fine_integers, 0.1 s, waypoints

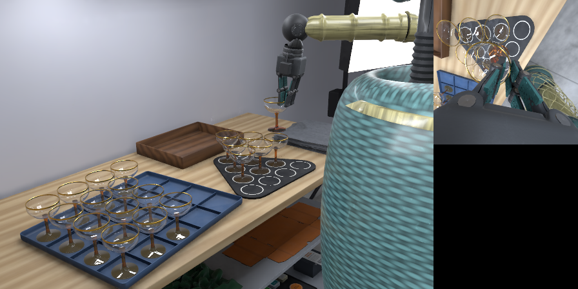R 614 -406 270, 11 2 -99, -98 -15 -11, 11. Camera -215 770 631, 66 -67 -34, -72 -69 -3
61361,-40567,27050,-23124,19856,-1048,1141

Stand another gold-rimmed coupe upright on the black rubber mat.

59488,-45920,26799,-23176,19997,-1058,0
